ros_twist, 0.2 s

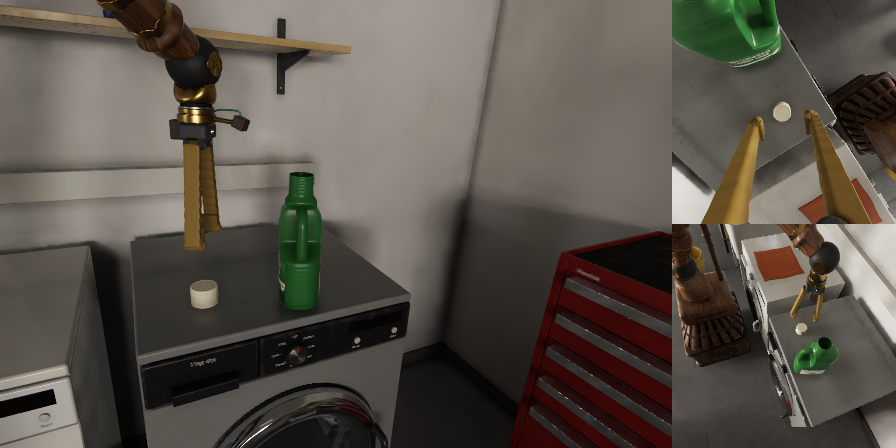R 594 511 166, 0 -1 -100, -46 -89 1, 84. Camera 477 -267 457, 45 83 -33, 89 -46 6

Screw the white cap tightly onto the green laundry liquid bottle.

twist: {linear: {x: -0.013, y: 0.044, z: -0.204}, angular: {x: 0.00, y: 0.01, z: 0.96}}
gripper: {position: 0.084}
